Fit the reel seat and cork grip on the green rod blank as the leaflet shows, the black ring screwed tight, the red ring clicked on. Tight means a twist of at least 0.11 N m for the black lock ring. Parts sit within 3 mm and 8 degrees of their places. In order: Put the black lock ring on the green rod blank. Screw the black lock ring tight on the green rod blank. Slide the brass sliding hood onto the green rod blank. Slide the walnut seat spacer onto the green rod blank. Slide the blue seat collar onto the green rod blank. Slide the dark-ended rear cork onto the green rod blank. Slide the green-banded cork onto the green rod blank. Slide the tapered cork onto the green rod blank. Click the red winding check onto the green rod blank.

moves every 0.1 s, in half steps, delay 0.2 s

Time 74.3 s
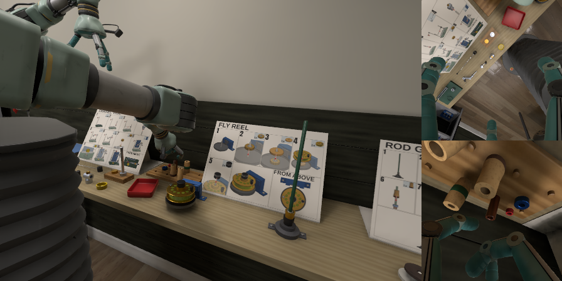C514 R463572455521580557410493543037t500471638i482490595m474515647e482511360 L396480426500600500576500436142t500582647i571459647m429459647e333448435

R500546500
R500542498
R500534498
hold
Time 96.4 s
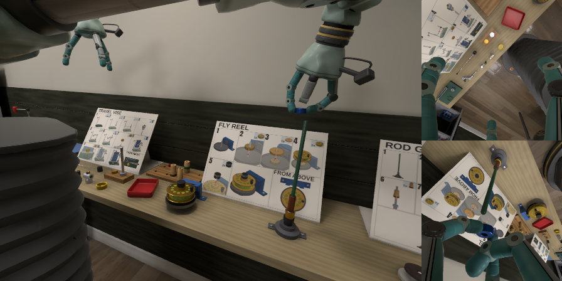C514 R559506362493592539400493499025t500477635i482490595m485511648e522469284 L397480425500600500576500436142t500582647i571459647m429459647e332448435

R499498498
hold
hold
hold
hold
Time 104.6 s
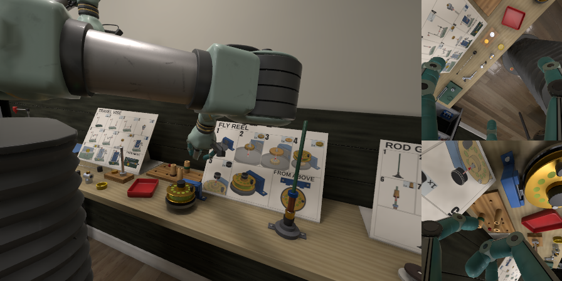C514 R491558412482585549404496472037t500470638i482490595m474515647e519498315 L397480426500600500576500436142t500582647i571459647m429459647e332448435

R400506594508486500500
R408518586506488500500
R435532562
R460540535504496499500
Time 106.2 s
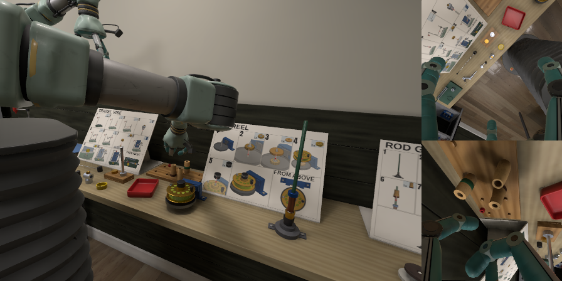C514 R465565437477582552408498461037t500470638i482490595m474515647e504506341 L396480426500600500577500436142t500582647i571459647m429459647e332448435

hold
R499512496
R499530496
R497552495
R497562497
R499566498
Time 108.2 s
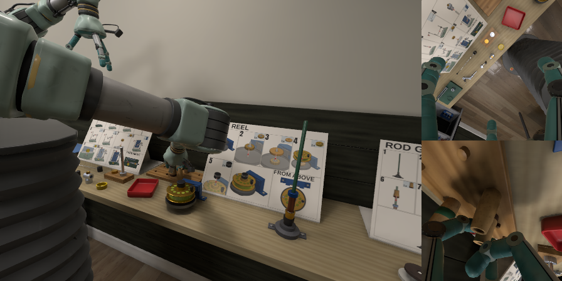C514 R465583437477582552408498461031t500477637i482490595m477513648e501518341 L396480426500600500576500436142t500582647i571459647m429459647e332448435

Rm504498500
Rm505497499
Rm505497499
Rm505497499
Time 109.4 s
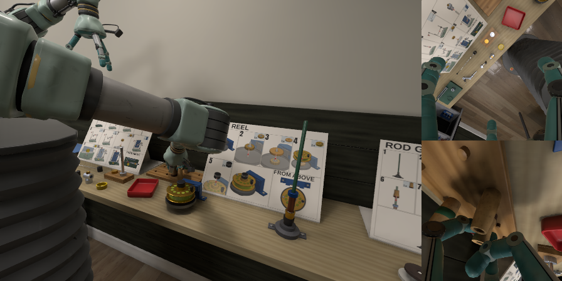C514 R465583437477582552408498461024t500476636i482490595m487508648e501518341 L396480426500600500576500436142t500582647i571459647m429459647e332448435

R501412496t500504500m500499499
R512398486t500507499m499498498
R532394471500502500500t500509498m498497498
R555402452500506500500t500510496m499494498
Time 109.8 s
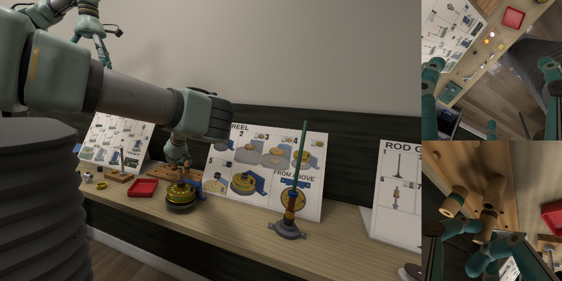C514 R465573437477582552408499461023t500477636i482490595m488509647e502512341 L396480426500600500577500436142t500582647i571459647m429459647e332448435

R576414435500508500500m503491497
R589424426500510500500t500504498m503490498
R594428421500510502500
R597430419500510502500
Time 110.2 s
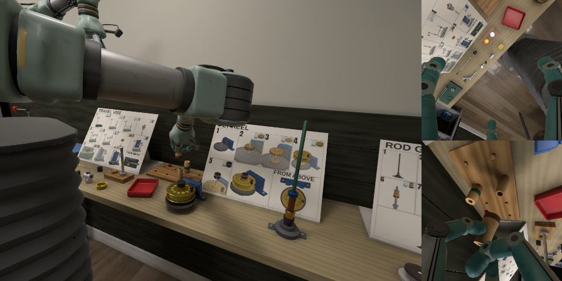C514 R475558430479582553407499464024t500482636i482490595m482511648e510502334 L396480426500600500576500436142t500582647i571459647m429459647e332448435

R597430419500510500500
R597430419500512500500e535454410 Le504500501
R596430421500512500500
R597430419498512500500
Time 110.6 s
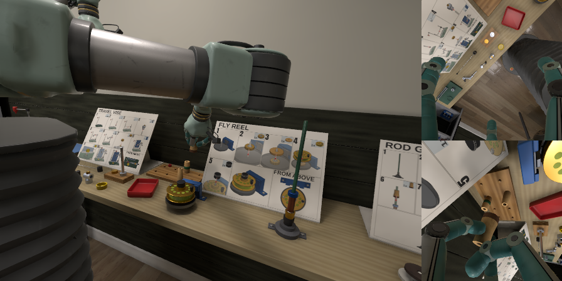C514 R491547417482582554405499470025t500481636i482490595m480509649e518495319 L396480426500600500576500436142t500582647i571459647m429459647e332448435

R597430419498510500500
R595430419500510500500
R594430421500510500500
R594432421500512500500
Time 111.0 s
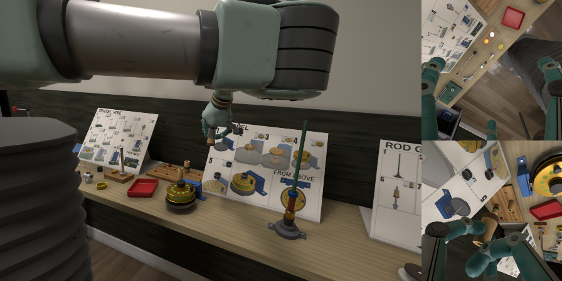C514 R507536404485582555403499476025t500481636i482490595m480509649e523488303 L397480426500600500576500436142t500582647i571459647m429459647e332448435

R596430421500512500500
R596430421500512500500
R596430421500510500500
R596430421500510500500
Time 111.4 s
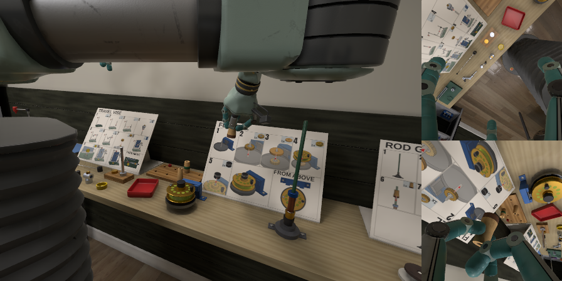C514 R523525391489582556401499483025t500481636i482490595m480509649e524484290 L397480426500600500576500436142t500582647i571459647m429459647e332448435

R594430421500510500500
R594430421500512500500
R594430421498512500500
R594432421498512500500
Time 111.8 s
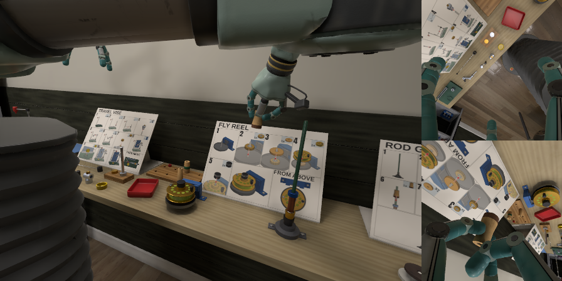C514 R539514379492582557401498489025t500481636i482490595m480509649e524480280 L397480426500600500576500436142t500582647i571459647m429459647e332448435

R592432422498510500500
R581446432500510500500
R560470449500508500500
R535492468
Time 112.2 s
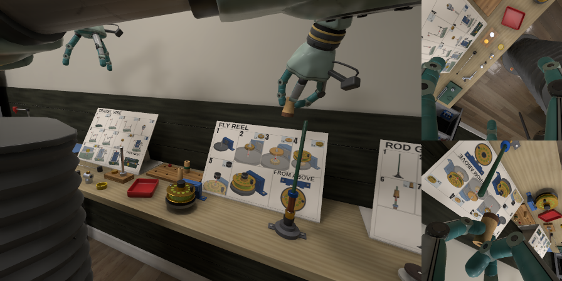C514 R555503366496582557400498495025t500481636i482490595m480509649e523475275 L397480425500600500576500436142t500582647i571459647m429459647e332448435

hold
hold
hold
R498498500
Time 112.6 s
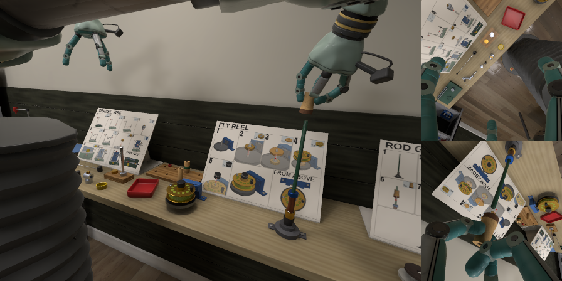C514 R562501361497582557400498498025t500481636i482490595m480509649e522474273 L397480425500600500576500436142t500582647i571459647m429459647e332448435

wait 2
R499500498
R499504496
R500506494
R500508494
R499508496
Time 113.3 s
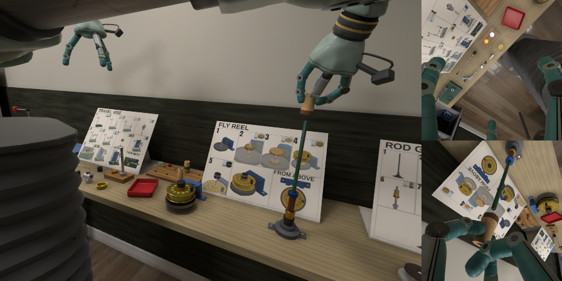C514 R562502360497582557400498498025t500481636i482490595m480509649e522474273 L397480425500600500576500436142t500582647i571459647m429459647e332448435

R499508496
R499508496
R499508498
R499510498
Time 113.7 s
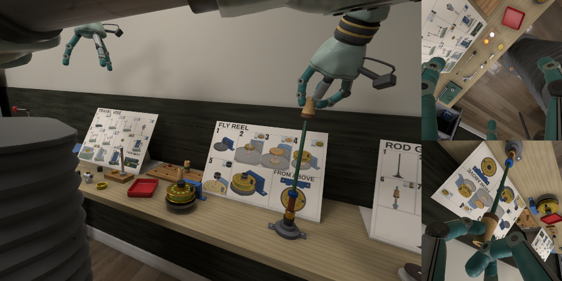C514 R563503360497582557400498498025t500481636i482490595m480509649e522475273 L397480425500600500576500436142t500582647i571459647m429459647e332448435

R498510500
R496510499
R496508499
hold
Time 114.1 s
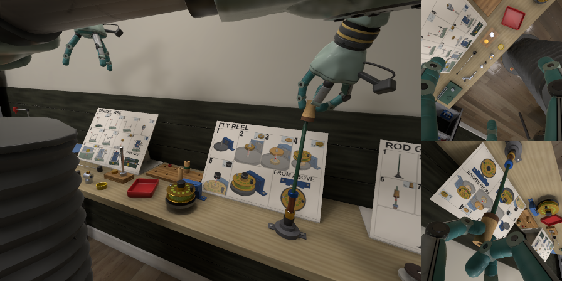C514 R563505359497582557400498498025t500481636i482490595m480509649e522476272 L397480425500600500576500436142t500582647i571459647m429459647e332448435

hold
hold
hold
hold
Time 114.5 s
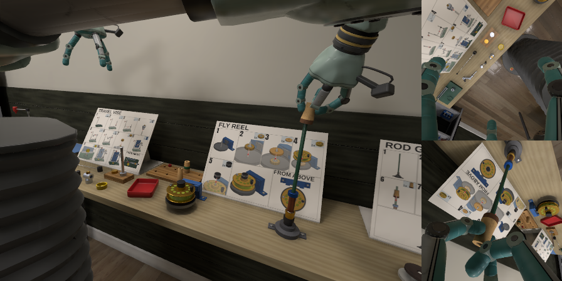C514 R563507359497582557400498498025t500481636i482490595m480509649e523477272 L397480426500600500576500436142t500582647i571459647m429459647e332448435

hold
R496498499
hold
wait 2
R495508503
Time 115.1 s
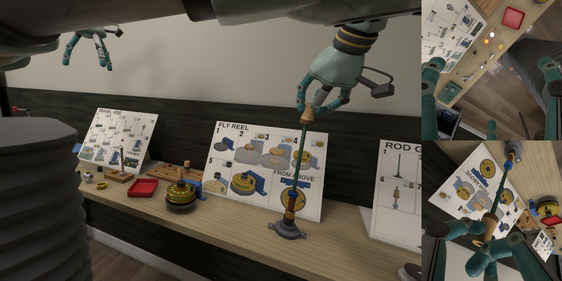C514 R563507359497582557400498498025t500481636i482490595m480509649e523477272 L397480426500600500576500436142t500582647i571459647m429459647e332448435

R493522504e500508500
R491542504e501514496
R491558502
R494572500
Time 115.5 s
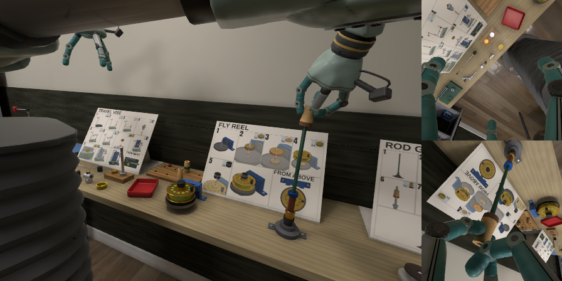C514 R562509360497582557400498498025t500481636i482490595m480509649e523478271 L397480425500600500576500436142t500582647i571459647m429459647e332448435

R496582499
R496592499
R496598499
R496604499
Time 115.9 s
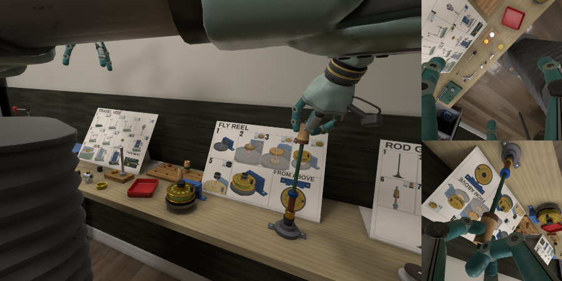C514 R562520360497582557400498498025t500481636i482490595m480509649e523482270 L397480425500600500576500436142t500582647i571459647m429459647e332448435

R496606499
R496606499
R496600499
R496578499
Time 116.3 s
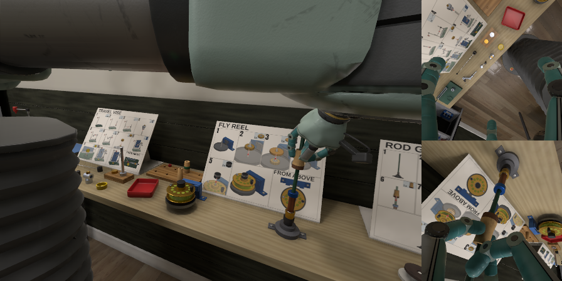C514 R562539360497582557400498498025t500481636i482490595m480509649e523489268 L397480425500600500576500436142t500582647i571459647m429459647e332448435

R496554499
R496534499
R496522499
R496512501
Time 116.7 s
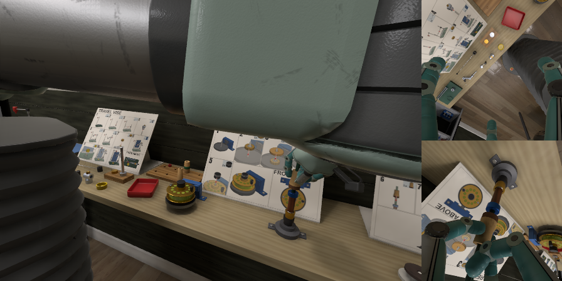C514 R562552360497582557400498498025t500481636i482490595m480509649e523495269 L397480425500600500576500436142t500582647i571459647m429459647e332448435

hold
hold
R496498499
hold
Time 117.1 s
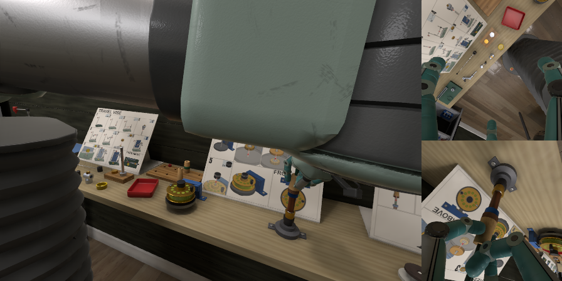C514 R562555360497582557400498498025t500481636i482490595m480509649e523497269 L397480425500600500576500436142t500582647i571459647m429459647e332448435

hold
Rt500492502m497503499
Rt500493501m497504499
Rm498505499
Rt500493500m498504499
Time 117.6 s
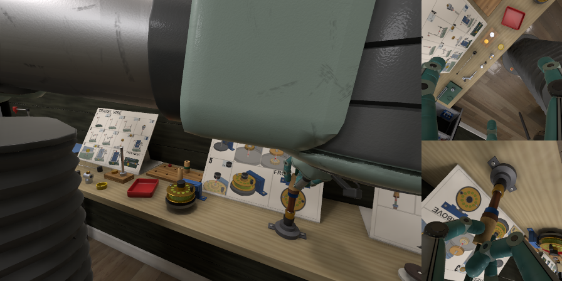C514 R562555360497582557400498498027t500478636i482490595m480510649e523497269 L397480425500600500576500436142t500582647i571459647m429459647e332448435

Rt500493501m497502499
Rt500495501m496501499
Rm496501499
Rm496502499
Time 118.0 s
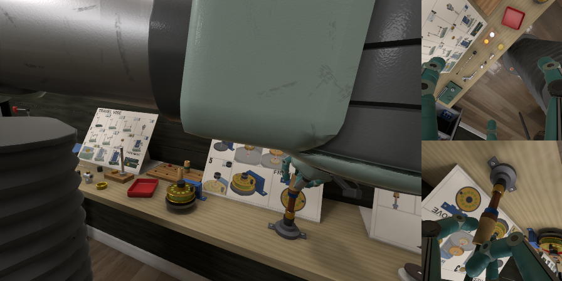C514 R562555360497582557400498498036t500469637i482490595m477514647e523497269 L397480425500600500576500436142t500582647i571459647m429459647e332448435

Rm497502500
hold
hold
R487492484
R473486468
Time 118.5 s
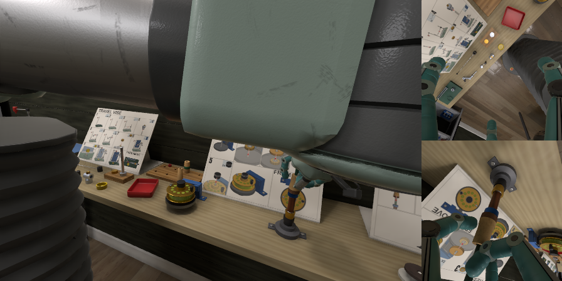C514 R562555360497582557400498498040t500468638i482490595m473516647e523497269 L397480425500600500576500436142t500582647i571459647m429459647e332448435

R453478451500502500500
R434476450
R419484488498506501500
R408496538497508503500e502494507
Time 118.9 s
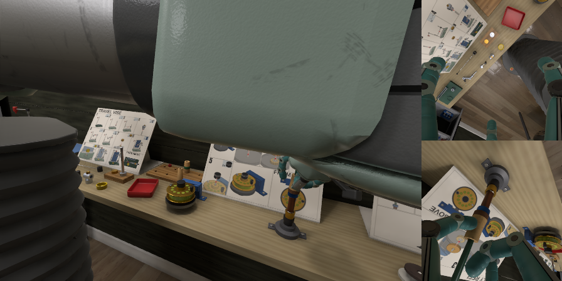C514 R557553355498582557400498498040t500468638i482490595m473516647e522496264 L397480426500600500576500436142t500582647i571459647m429459647e332448435

R403504581495510503500e514494549
R403508599495510503500
R402510601495510503500
R400510601495512505500
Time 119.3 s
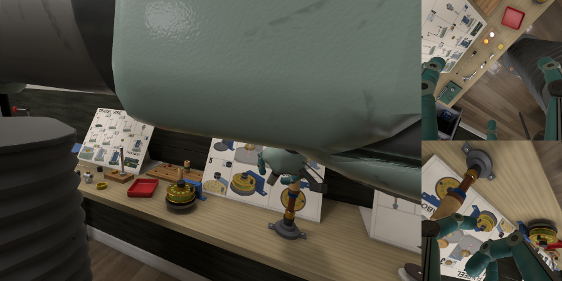C514 R543553361499583555400497503040t500468638i482490595m473516647e521494260 L397480425500600500576500436142t500582647i571459647m429459647e332448435

R400508601497512505500
R400510601497512503500
R402510601497512503500
R402510601495512503500
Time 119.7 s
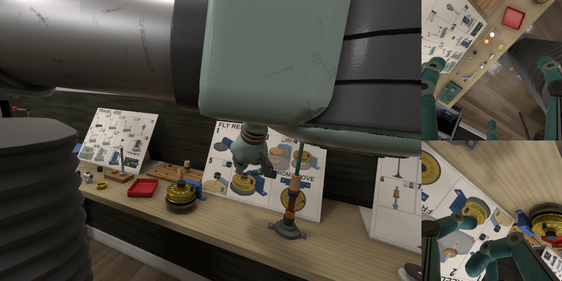C514 R527555378501585553401495509040t500468638i482490595m473516647e524495274 L397480426500600500576500436142t500582647i571459647m429459647e333448435

R402510601495512505500e490508628
R402510601495512503500e483506632
R406510602495512503500e474508636
R408512603495510503500e466510636
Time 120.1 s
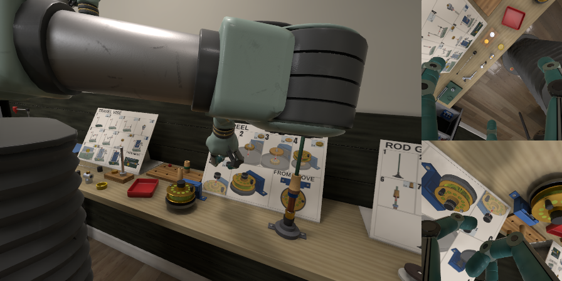C514 R512557394502586550402493516040t500468638i482490595m473516647e524497293 L397480426500600500577500436142t500582647i571459647m429459647e332448435

R411510607497510503500e457508636
R414510610497510503500e448508633
R420512612495512503500
R425510615495512503500
